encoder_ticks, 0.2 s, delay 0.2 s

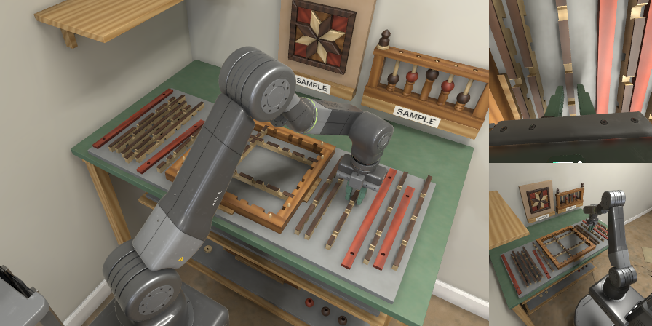R joints 20 48 71 0 61 -20, 580 -263 861, 0 0 -100, 0 -100 0, 22. Torso joints 395. Base. Camera -165 -384 1661, 61 39 -69, 53 -85 -1
2281,2590,2854,2049,2745,1815,22,395,0,0,2048

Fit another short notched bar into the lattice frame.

2282,2598,2857,2049,2735,1814,0,395,0,0,2048
